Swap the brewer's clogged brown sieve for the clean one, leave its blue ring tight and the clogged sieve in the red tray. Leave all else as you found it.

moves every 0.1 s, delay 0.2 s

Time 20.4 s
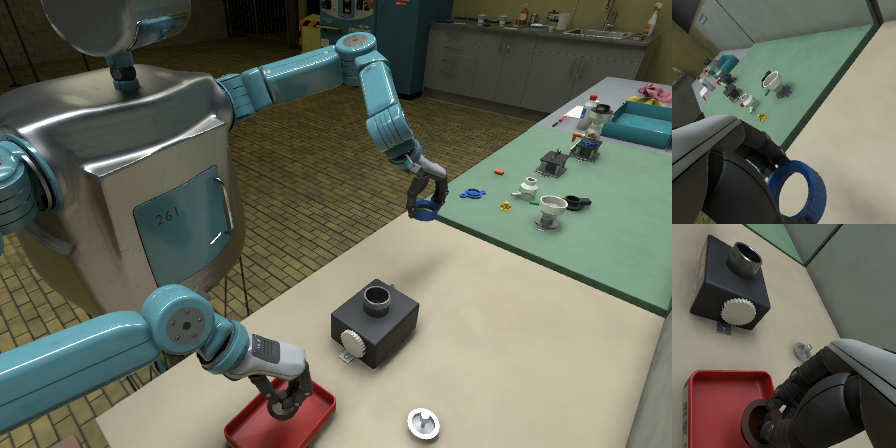C534 R483632333500600500599500513005t515535625i522557627m504553624e400576286 L550610430500600500416500446050t515486625i521421625m504422625e514544486

R499520500
R500516500
R500510500
hold
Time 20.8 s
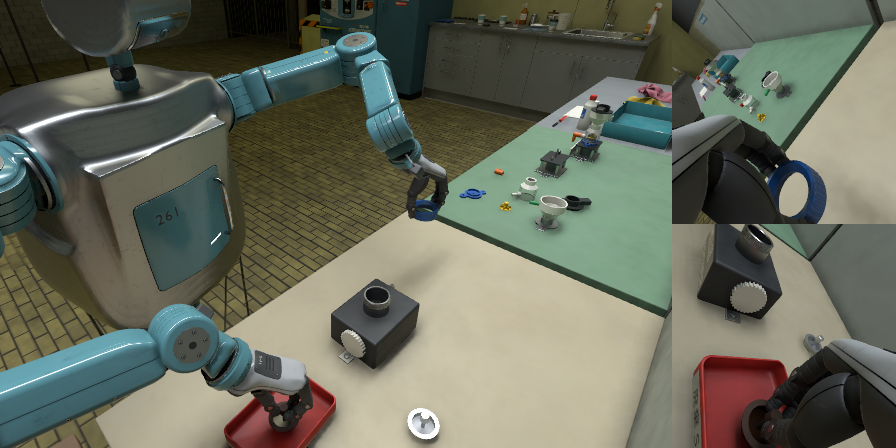C534 R483641333500600500599500513005t515535625i522557627m504553624e400580287 L550610430500600500416500446050t515486625i521421625m504422625e514544486

R500501500
hold
hold
hold
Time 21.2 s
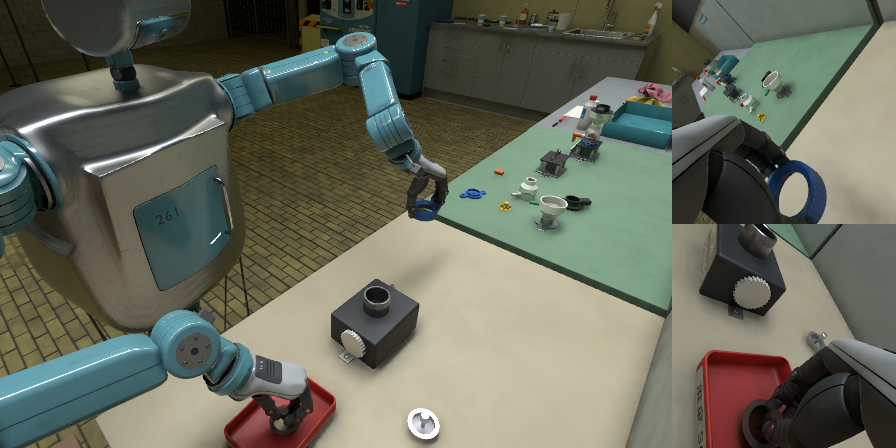C534 R483642333500600500599500513005t515535625i522557627m504553624e400581288 L550610430500600500416500446050t515486625i521421625m504422625e514544486

Rt501505498i499494498m500500501
Rt500501500i500499500m500500501
Rt500499500i500501500m500501500
Rt500499500i500502500m500502499
Rt500498500i500502500m500503500
Rt500498500i500503500m500503500
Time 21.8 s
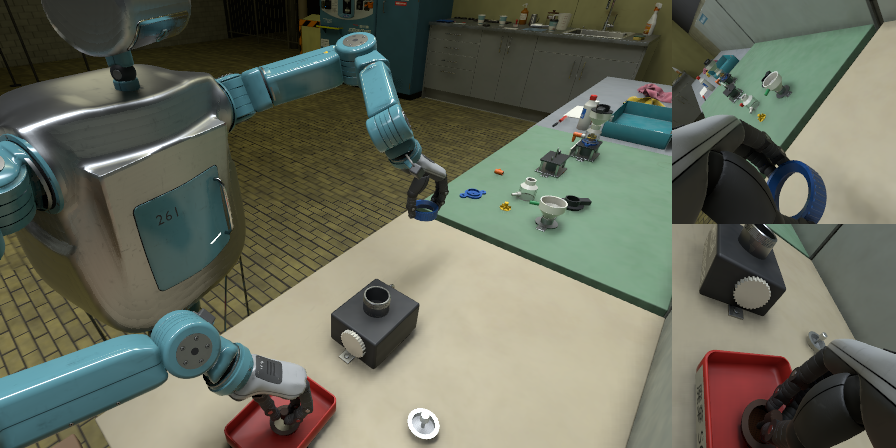C534 R483642333500600500599500513007t515534625i522558627m504554625e400581288 L550610430500600500416500446050t515486625i521421625m504422625e514544486

Rt501494499i500508499m500508500
Rt501490499i499511498m500513500
Rt501493500i499509499
Rt500496500i499505500m500507501
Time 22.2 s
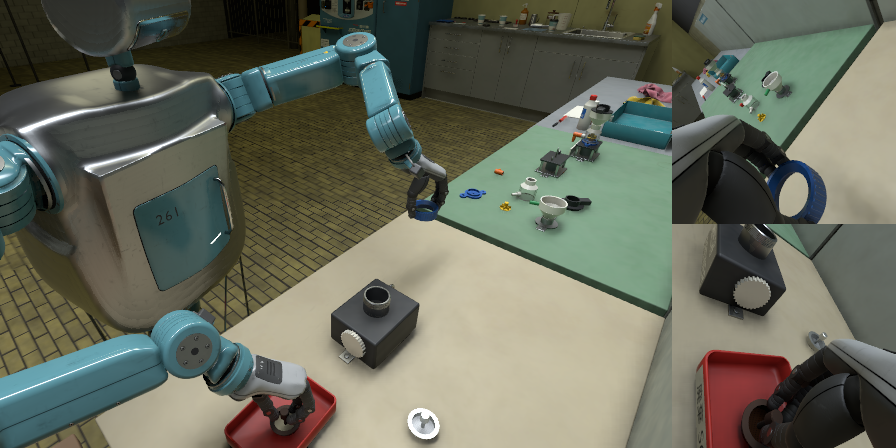C534 R483642333500600500599500513014t515531625i522561627m504558624e400581288 L550610430500600500416500446050t515486625i521421625m504422625e514544486

Ri500501500 Lt502474495m501509498
hold
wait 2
R500496500
R500488500
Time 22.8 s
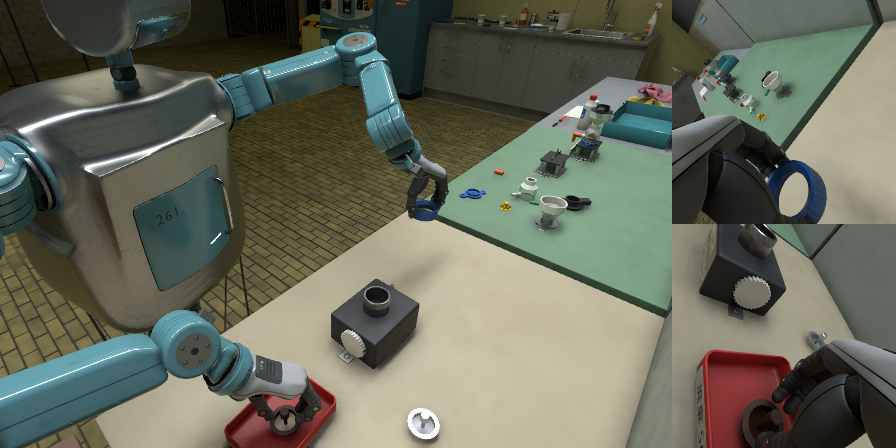C534 R483642333500600500599500513031t515524624i521570625m504569625e400581288 L550610430500600500416500446050t515486625i521421625m504422625e514544486

R501479500
R503472500
R508472500500501500500
R516479500500502500500
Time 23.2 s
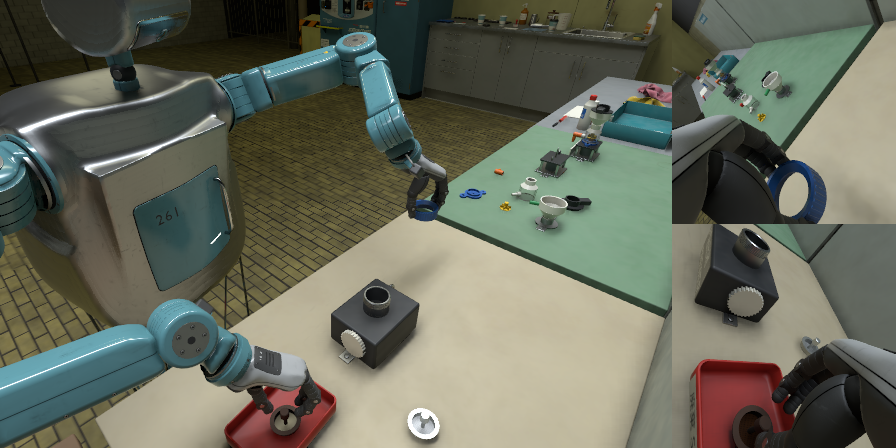C534 R483636333500600500599500513031t515524624i521570625m504569625e400579287 L550610430500600500416500446050t515486625i521421625m504422625e514544486

R527487500500504500500
R538495499500506500500e534498509
R546498499500506500500
R549500499499506500500
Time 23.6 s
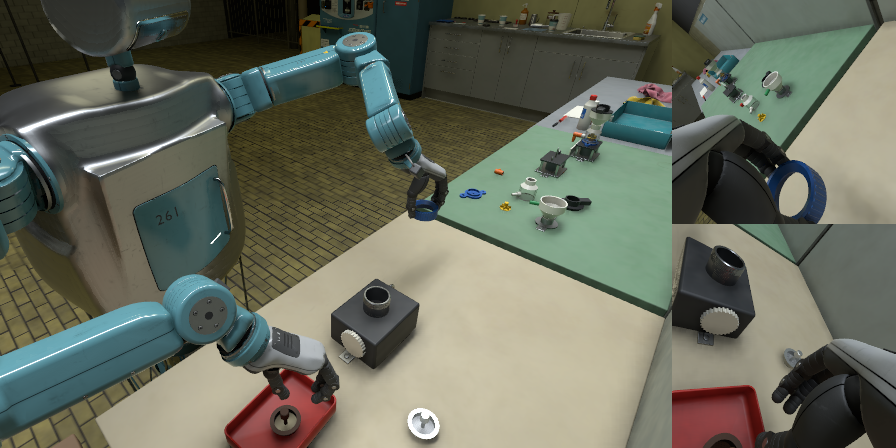C534 R492628333500600500600500508031t515524624i521570625m504569625e406576288 L550610430500600500416500446050t515486625i521421625m504422625e514544486

R550500499499507499500
R550500499500507499500
R550500499500507499500
R550500499499507499500
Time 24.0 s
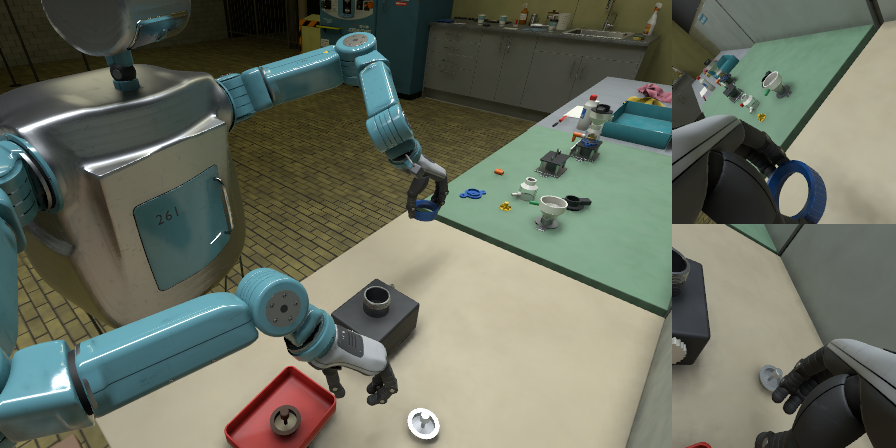C534 R513628333500600500600500499031t515524624i521570625m504569625e423576295 L550610430500600500416500446050t515486625i521421625m504422625e514544486

R547500499499507499500
R538500499500505499500
R527499499500504499500
R513499499
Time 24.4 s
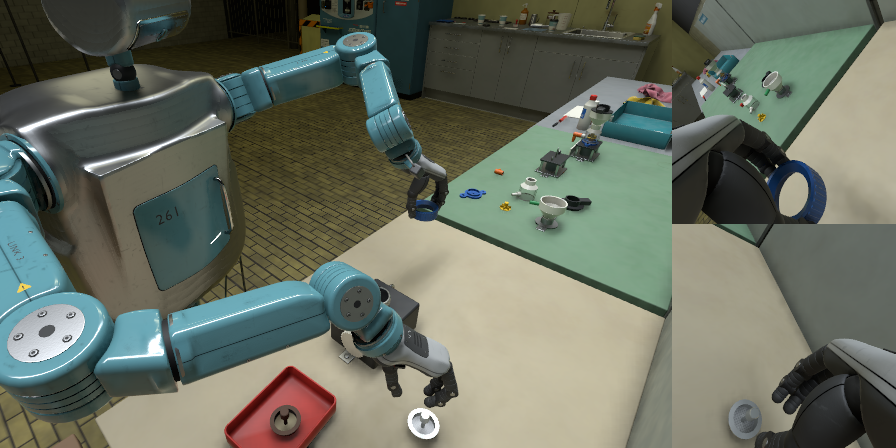C534 R531628332499600500599501490031t515524624i521570625m504569625e439576307 L550610430500600500416500446050t515486625i521421625m504422625e514544486

R504500499
hold
hold
hold
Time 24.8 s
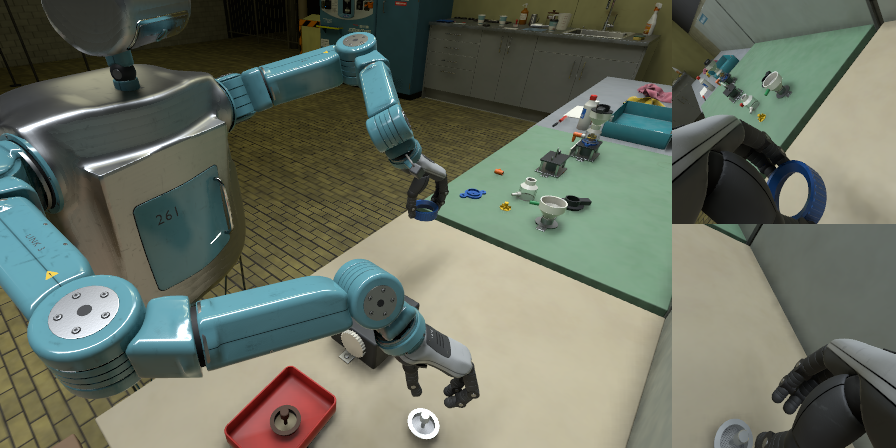C534 R538628332500600500599500486031t515524624i521570625m504569625e444575312 L550610430500600500416500446050t515486625i521421625m504422625e514544486

R499510500
R498520500
R498528500
R499530499
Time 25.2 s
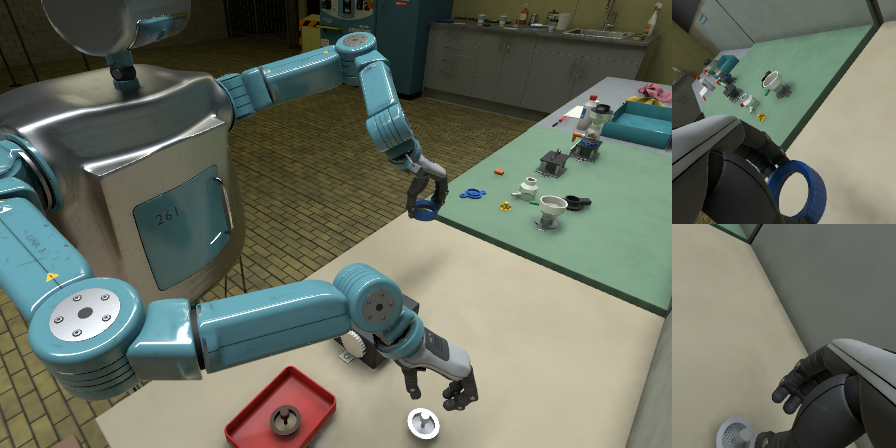C534 R538631332500600500599500486031t515524624i521570625m504569625e444576312 L550610430500600500416500446050t515486625i521421625m504422625e514544486

R500526500
R500519500
R500510500
hold
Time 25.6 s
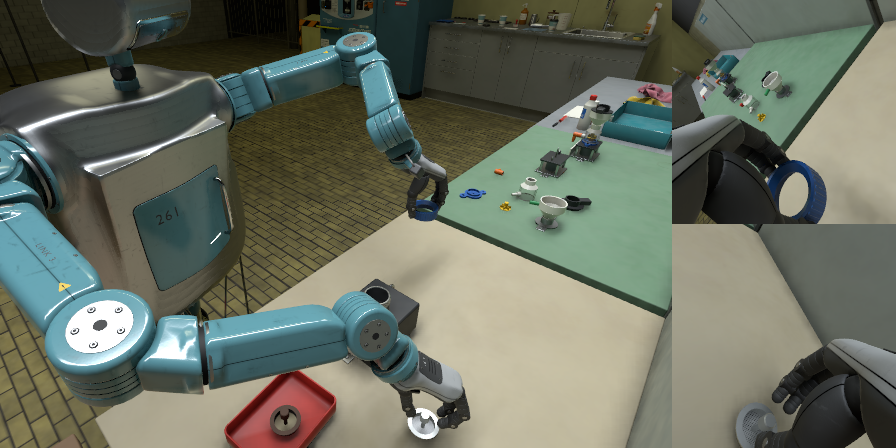C534 R537642332500600500599500486031t515524624i521570625m504569625e444582314 L550610430500600500416500446050t515486625i521421625m504422625e514544486

hold
Rt500503500i500498500m500497500
Rt500506500i500495500m500495500
Rm500495500
Rt500505500i500495500m500495500
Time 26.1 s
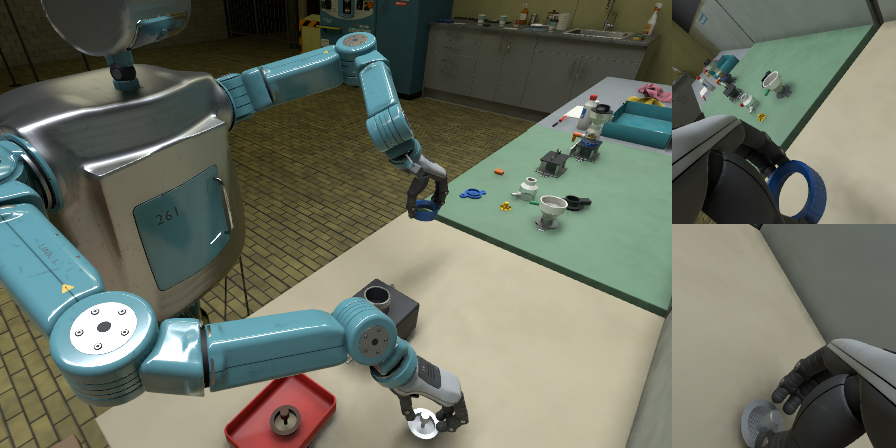C534 R537644332500600500599500486028t515525624i521569625m504568625e444583315 L550610430500600500416500446050t515486625i521421625m504422625e514544486

Rt500504500i500495500m500495500
Rt500504500i500495500m500495500
Rt500504500i500495500m500495500
Rt500505500i500495500m500495500
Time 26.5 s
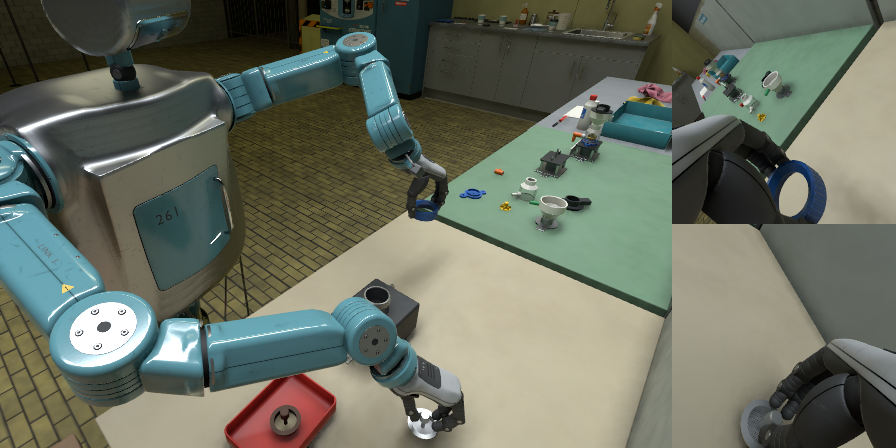C534 R537643332500600500599500486016t515531624i521562625m504561625e444583315 L550610430500600500416500446050t515486625i521421625m504422625e514544486

Rt500505500i500495500m500495500
Rt499500500i499500500m500494500
Rm500494500
Rt500505498i499496498m500500499
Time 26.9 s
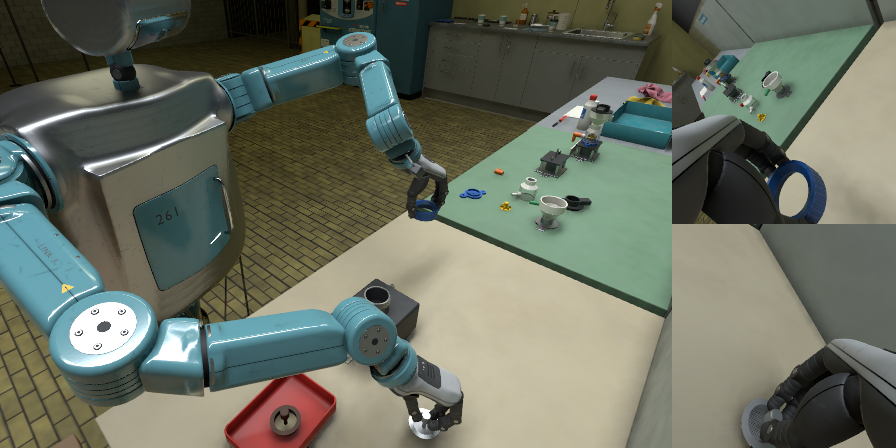C534 R537643332500600500599500486008t515534625i522559626m504555626e444583315 L550610430500600500416500446050t515486625i521421625m504422625e514544486

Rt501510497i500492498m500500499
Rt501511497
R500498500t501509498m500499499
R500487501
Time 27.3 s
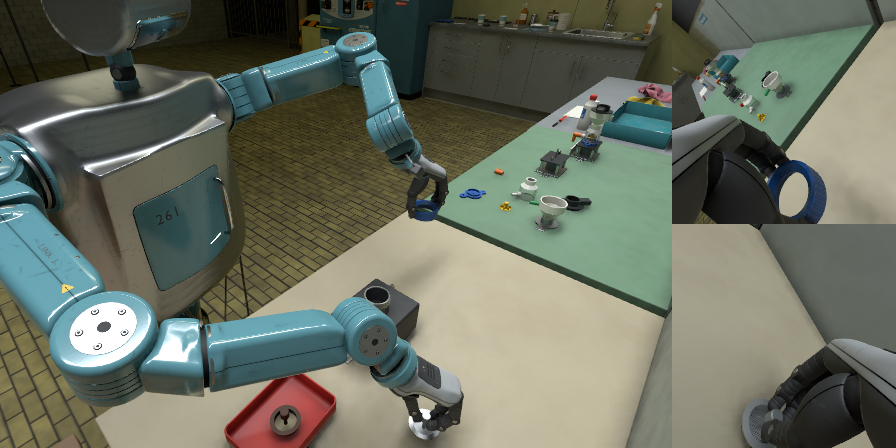C534 R537643332500600500599500486006t515535624i521558626m504554625e444583315 L550610430500600500416500446050t515486625i521421625m504422625e514544486

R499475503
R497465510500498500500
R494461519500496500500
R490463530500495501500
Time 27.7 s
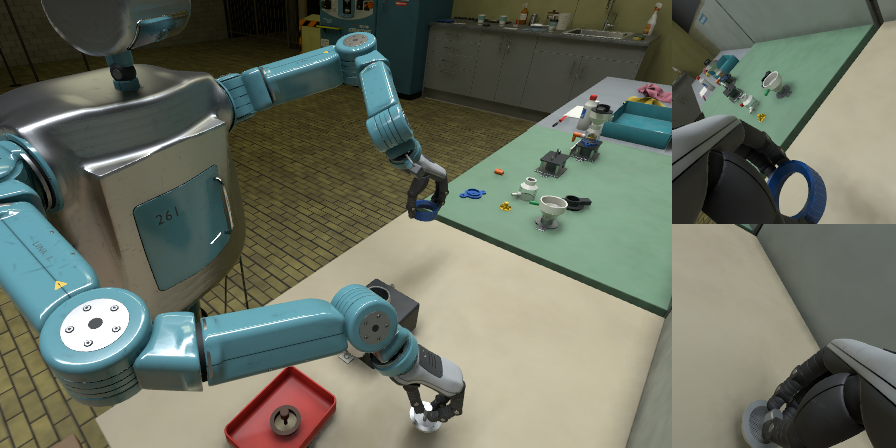C534 R537636333500600500599500487005t515536624i522558626m504554625e444580313 L550610430500600500416500446050t515486625i521421625m504422625e514544486

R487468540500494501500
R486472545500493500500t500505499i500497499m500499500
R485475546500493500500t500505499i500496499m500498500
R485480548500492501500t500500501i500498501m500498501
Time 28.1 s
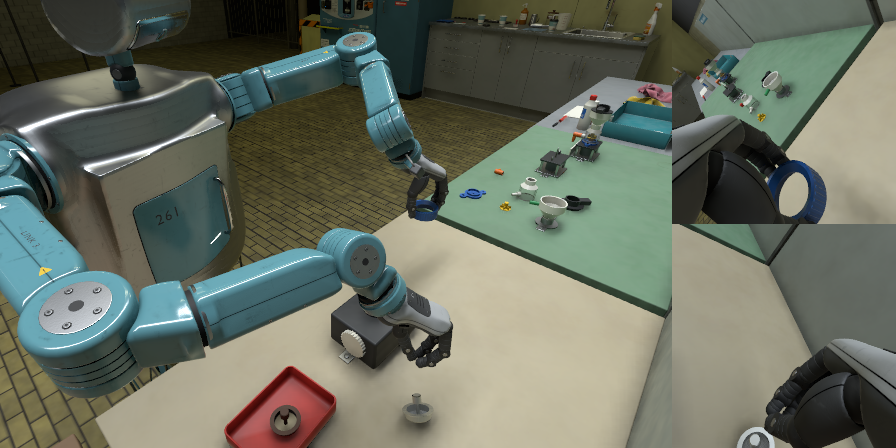C534 R532621347500600500600500495000t515542623i521553624m504553624e444573311 L550610430500600500416500446050t515486625i521421625m504422625e514544486

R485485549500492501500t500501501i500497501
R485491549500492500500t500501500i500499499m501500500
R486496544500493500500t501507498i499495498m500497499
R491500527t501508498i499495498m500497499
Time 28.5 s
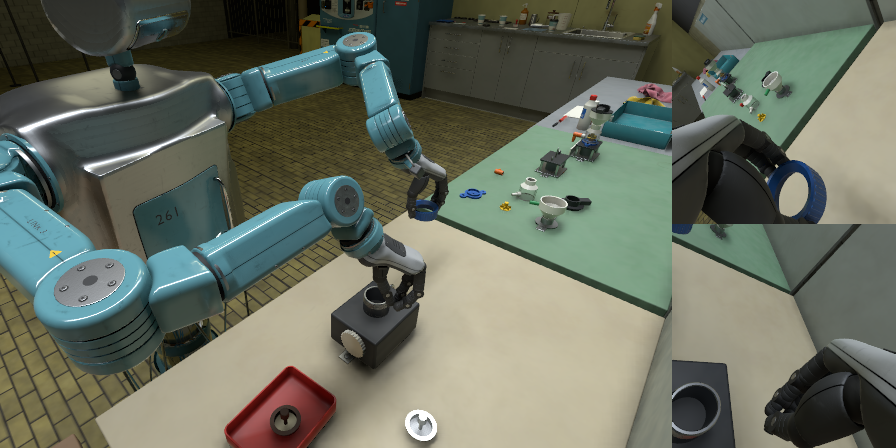C534 R526614365500600499600500505000t515541624i521553626m504551625e447569315 L550610430500600500416500446050t515486625i521421625m504422625e514544486

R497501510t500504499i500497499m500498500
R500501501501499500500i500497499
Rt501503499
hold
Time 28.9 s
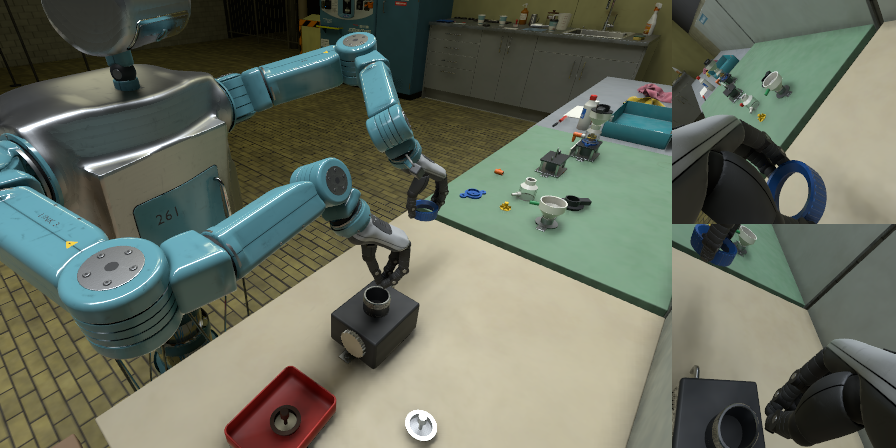C534 R522613377500600499599500511000t515543624i521552626m504550625e450568319 L550610430500600500416500446050t515486625i521421625m504422625e514544486

R500500499
R502503492500501500500t500499500i500501500m500503500
R505507482500503500500t500490500i500510500m500510500
R509511471500505500500t500483500i501517501m500514500
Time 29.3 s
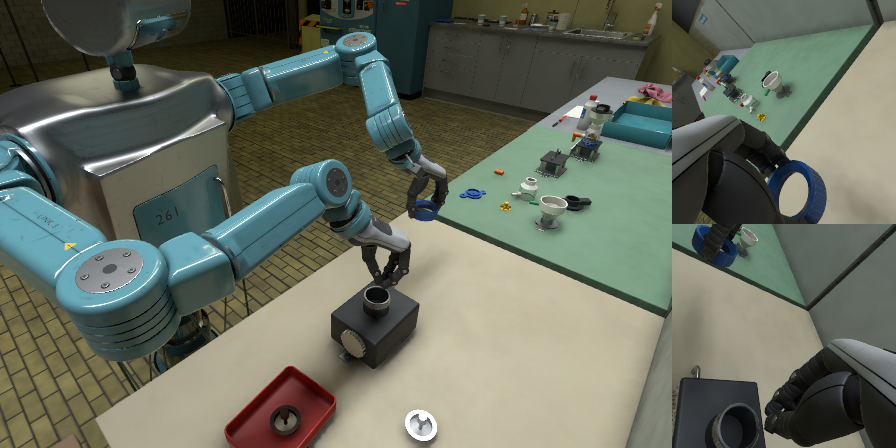C534 R522613377500600500599500512000t515542624i521552626m504550625e450569318 L550610430500600500416500446050t515486625i521421625m504422625e514544486

R511513463500506500500t500484500i500515500m500516500
R513515459500506500500
R513516457500507500500
R513515457500507500500
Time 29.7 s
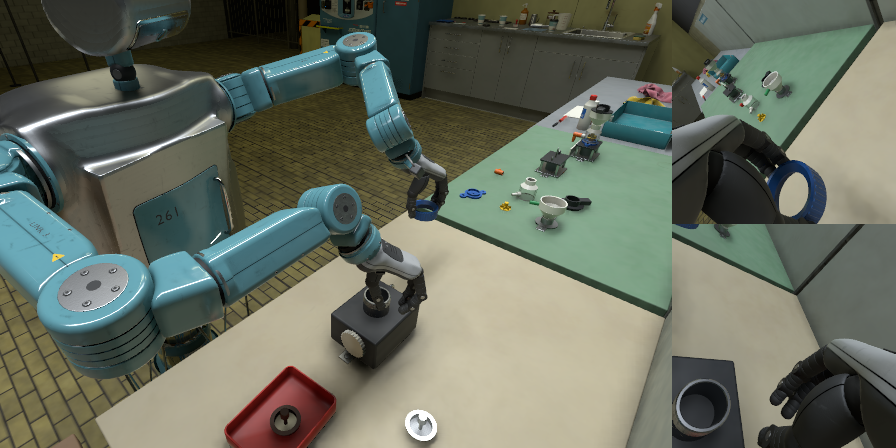C534 R527618364500600500600500504025t515527624i522568626m504565625e447571315 L550610430500600500416500446050t515486625i521421625m504422625e514544486

R513515457500507500500m500501500
R512516457500507500500
R512515459500506500500
R511512466500505499500
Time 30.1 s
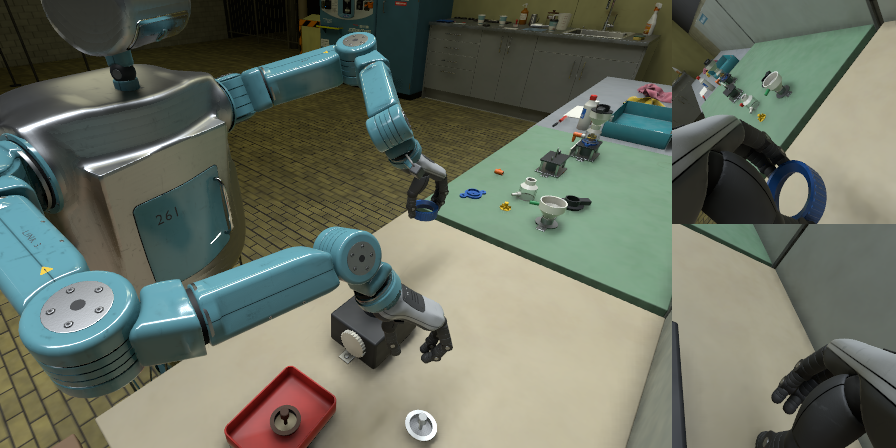C534 R532625345500600500600501494030t515524624i521569626m504569625e444573311 L550610430500600500416500446050t515486625i521421625m504422625e514544486

R508509474499504499500
R504506485499503500500
hold
hold
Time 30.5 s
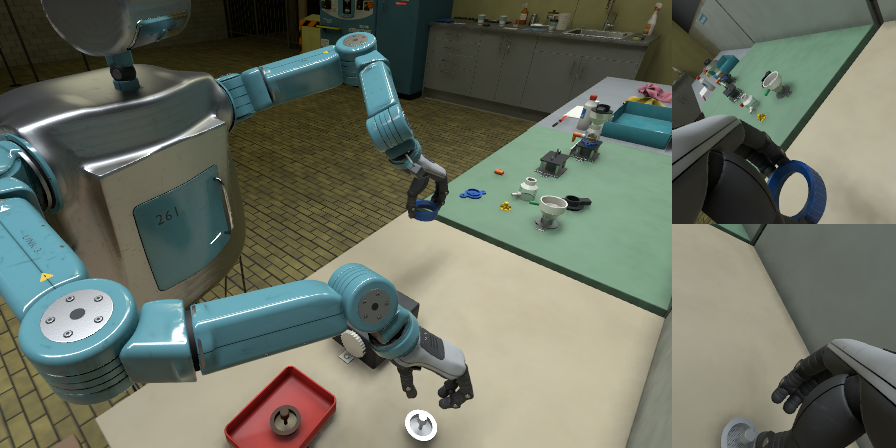C534 R536630332500600500599500487030t515524624i521569626m504569625e443575311 L550610430500600500416500446050t515486625i521421625m504422625e514544486

hold
hold
R500508500
R499517500
R499524500
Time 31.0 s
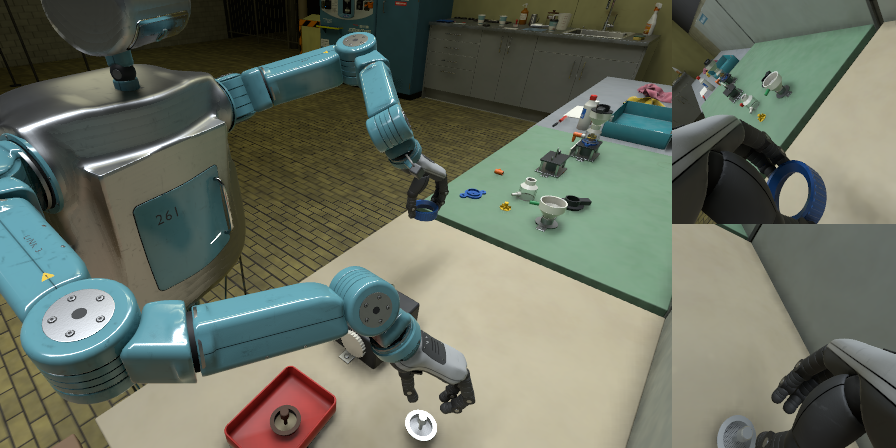C534 R537630331500600500599500486030t515524624i521569626m504569625e444576311 L550610430500600500416500446050t515486625i521421625m504422625e514544486

R499526500
R499523500
R500516500
R500508500
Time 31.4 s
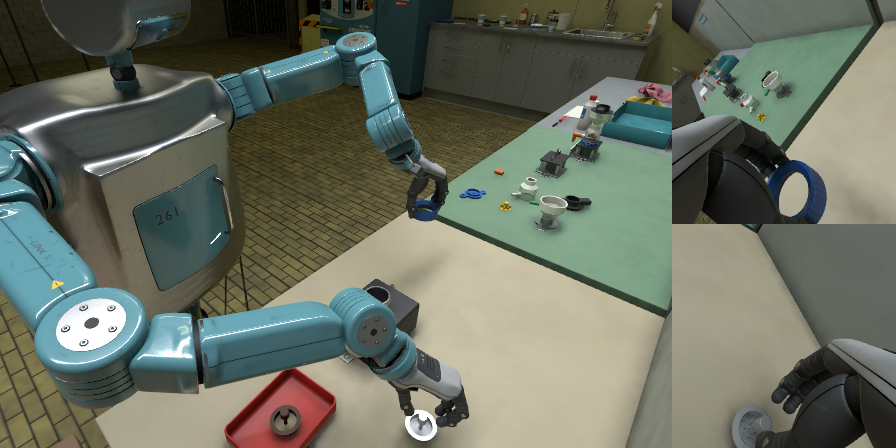C534 R536640332500600500599500487030t515524624i521569626m504569625e443580313 L550610430500600500416500446050t515486625i521421625m504422625e514544486

R500503500
hold
hold
Rt500503500i500496500m500497500
Rt500505500i500494500m500495500
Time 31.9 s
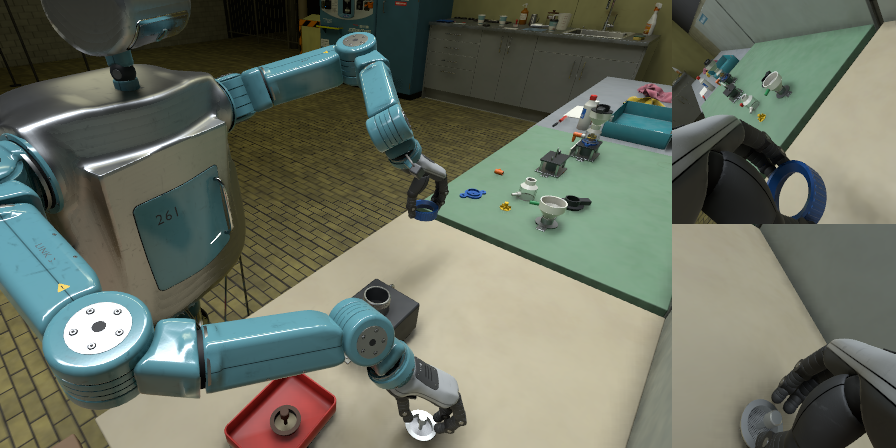C534 R536643331500600500599500486030t515524624i521569626m504569625e443582314 L550610430500600500416500446050t515486625i521421625m504422625e514544486

Rt500505500i500494500
Rt500504500i500494500m500495500
Rt500504500i500494500m500495500
Rt500504500i500494500m500495500
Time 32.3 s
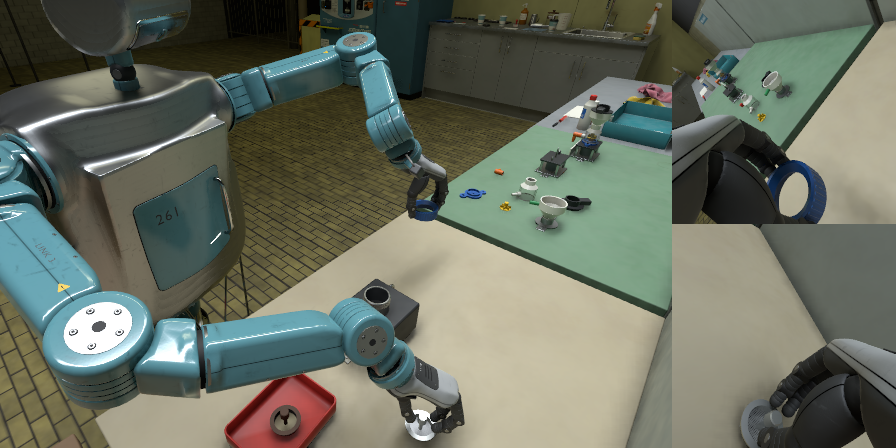C534 R536643331500600500599500486020t515529624i521564626m504565625e443582314 L550610430500600500416500446050t515486625i521421625m504422625e514544486

Rt500504500i500494500m500495500
Rt500504500i500493500m500495500
Rt500499500i500498499m500495500
Rt500499500m500495500
